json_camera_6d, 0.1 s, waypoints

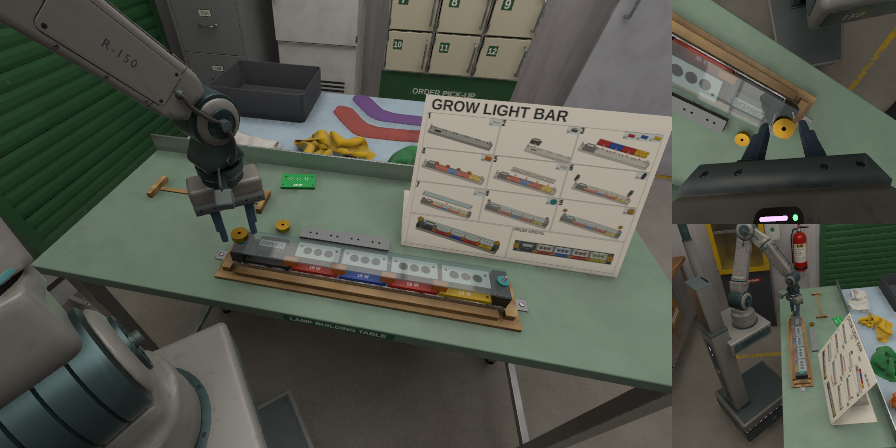R -181 11 585, -2 71 71, -92 27 -30, 42. Base. Camera 509, 1 -71 -71
{"arm": {"position": [-0.181, 0.011, 0.585], "rotation": [0.403, 0.652, -0.643, -0.915, 0.271, -0.298], "gripper": 0.042}, "base": [0.000, 0.000, 0.000]}

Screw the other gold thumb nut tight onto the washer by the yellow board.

{"arm": {"position": [-0.179, -0.001, 0.575], "rotation": [0.481, 0.625, -0.615, -0.876, 0.327, -0.353], "gripper": 0.042}, "base": [0.000, 0.000, 0.000]}
